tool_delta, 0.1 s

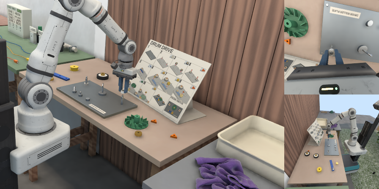R -28 625 1495, 0 100 0, -87 0 50, 20. Camera 706, 4 39 92, 99 -11 0

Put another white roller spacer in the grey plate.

R500500503500500500480
